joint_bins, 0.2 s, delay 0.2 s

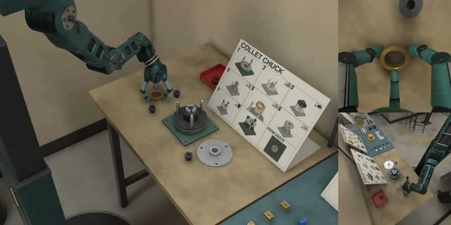R joints -30 28 47 -41 -81 -78, 493 155 858, 0 0 -100, -45 89 0, 57, tips 0 -36 152, 32 18 152, -32 19 152. Torso joints 836. Base. Camera -266 -998 2101, 41 58 -70, 81 -59 -1

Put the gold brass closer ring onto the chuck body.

128 126 137 129 123 124 64 128 129 128 128 128 128 129 128 128 128 128 128 128
